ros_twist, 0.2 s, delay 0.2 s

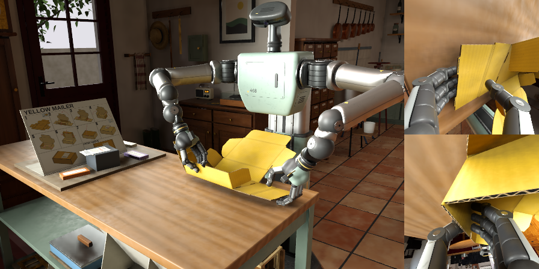R 543 -34 75, -1 54 -84, -99 13 9, 0, tips 0 -11 144, 23 7 146, 0 5 146, -23 3 144. L 475 262 35, -3 -61 -79, -6 -79 61, 51, tips 0 35 145, 23 -33 147, 0 -34 147, -23 -34 147. Base. Camera 1420 765 510, -72 -64 -25, -66 75 -3

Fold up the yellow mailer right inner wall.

right_twist: {linear: {x: 0.020, y: -0.005, z: -0.061}, angular: {x: 0.02, y: 0.34, z: 0.01}}
right_gripper: {position: 0.000}
right_thumb: {thumb_x: 0.000, thumb_y: 0.000, thumb_z: 0.000}
right_index: {index_x: 0.000, index_y: 0.000, index_z: 0.000}
right_middle: {middle_x: 0.000, middle_y: 0.000, middle_z: 0.000}
right_ring: {ring_x: 0.000, ring_y: 0.000, ring_z: 0.000}
left_twist: {linear: {x: -0.007, y: -0.120, z: 0.119}, angular: {x: 0.06, y: 0.01, z: -0.01}}
left_gripper: {position: 0.051}
left_thumb: {thumb_x: 0.000, thumb_y: 0.000, thumb_z: 0.000}
left_index: {index_x: 0.000, index_y: 0.000, index_z: 0.000}
left_middle: {middle_x: 0.000, middle_y: 0.006, middle_z: -0.001}
left_ring: {ring_x: 0.000, ring_y: 0.000, ring_z: 0.000}
cmd_vel: {linear: {x: 0.000, y: 0.000}, angular: {z: 0.00}}
